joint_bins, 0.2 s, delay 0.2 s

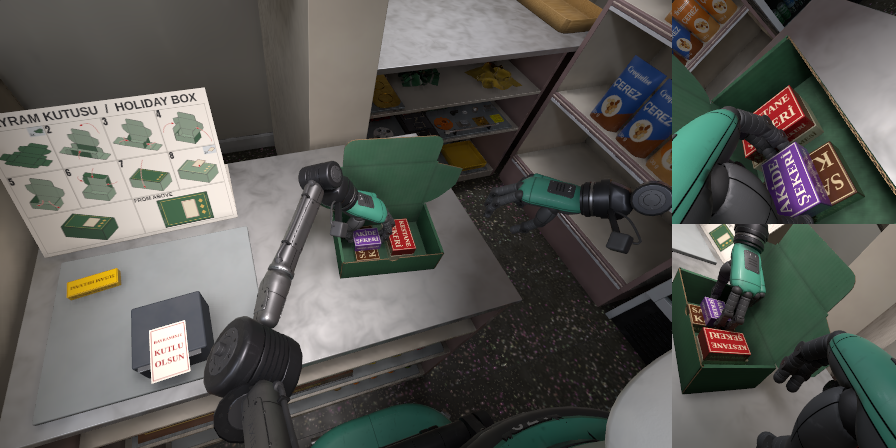R joints 26 99 -41 125 115 -18 -34, 428 -263 164, 21 20 -96, 71 64 29, 46, tips 15 17 124, 24 77 126, 6 77 125, -10 40 66, -21 39 60. L joints 56 10 -48 61 75 -79 -67, 528 -21 48, 0 -1 -100, 14 99 -1, 55, tips 15 -11 124, 24 -81 125, 6 -82 125, -10 -43 56, -22 -42 51. Torso joints 283. Base. Camera 148 205 696, 54 -21 -81, -29 -95 5

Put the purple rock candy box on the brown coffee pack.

128 128 128 128 128 128 128 121 128 128 128 128 128 128 128 128 128 128 128 128 128 128 128 128 129 128 129 128 127 128 152 128 133 128 128 126 128 128 126 128 128 128 128 128 128 128 128 128 128 128
